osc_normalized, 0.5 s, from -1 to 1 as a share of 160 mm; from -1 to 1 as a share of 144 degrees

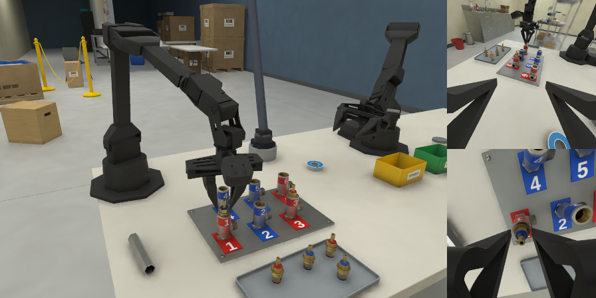R 394 -284 91, 1 1 -100, 8 100 1, 28. L 251 132 160, 34 -86 -37, -92 -39 6, 66. Camera 918 -468 440, -88 30 -37, 33 95 0

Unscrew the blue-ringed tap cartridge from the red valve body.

[0.000, 0.000, 0.000, 0.002, 0.002, -0.436, 0.16, 0.000, 0.000, 0.000, 0.000, 0.000, 0.000, -1.00]
